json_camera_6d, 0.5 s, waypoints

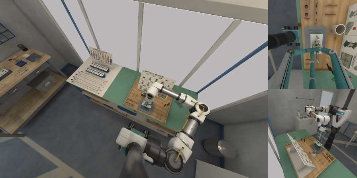R 151 168 992, 1 48 88, 82 -51 27, 0, tips 0 -6 199, 7 4 200, -4 2 199. Base. Camera 1135, 0 -48 -88
{"arm": {"position": [0.151, 0.168, 0.992], "rotation": [-0.576, -0.715, 0.396, 0.817, -0.508, 0.273], "gripper": 0.000, "thumb": [0.000, -0.006, 0.199], "index": [0.007, 0.004, 0.200], "middle": [-0.004, 0.002, 0.199]}, "base": [0.000, 0.000, 0.000]}

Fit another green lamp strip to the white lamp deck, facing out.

{"arm": {"position": [0.152, 0.165, 0.998], "rotation": [-0.580, -0.713, 0.395, 0.815, -0.511, 0.275], "gripper": 0.000, "thumb": [0.000, 0.001, 0.197], "index": [-0.003, -0.005, 0.195], "middle": [0.002, -0.001, 0.197]}, "base": [0.000, 0.000, 0.000]}
